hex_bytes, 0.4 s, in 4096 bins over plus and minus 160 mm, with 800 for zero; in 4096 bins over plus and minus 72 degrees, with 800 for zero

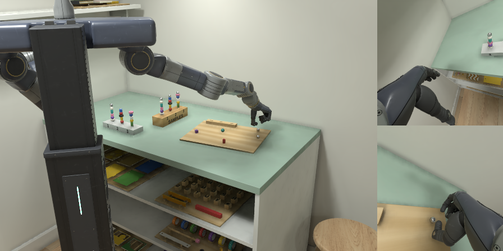R 328 643 1658, 3 100 2, 82 -3 57, 12, tips 17 28 106, 17 66 108, 6 43 74, -10 40 66, -22 39 60. L -641 464 1595, 0 100 0, 17 0 -99, 96, tips 15 12 123, 21 -106 124, 4 -106 125, -13 -107 122, -28 -104 102. Base. Camera 683, -1 36 93, 100 2 0

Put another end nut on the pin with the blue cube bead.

8127F199E800800800DFA800800800800800800800800800800800800800800800800800800800800800000800800800800800800800800800800800800800800800800800800
